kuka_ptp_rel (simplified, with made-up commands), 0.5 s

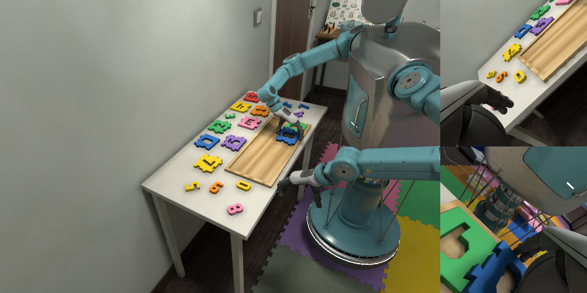R joints 69 27 -79 92 101 -86 -92, 376 -75 28, -3 3 -100, -88 48 4, 96, tips 15 -9 124, 21 103 125, 4 103 126. L joints 51 98 -64 124 80 -30 1, 409 381 104, 0 1 -100, -88 48 0, 96, tips 15 12 123, 21 -106 124, 4 -106 125. Torso joints 235. Base. Camera 577 973 766, 9 -79 -61, -100 -7 -7

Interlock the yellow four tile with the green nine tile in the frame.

R: PTP_REL {A1 2.08, A2 3.05, A3 2.46, A4 0.09, A5 2.60, A6 -3.84, A7 -1.71}
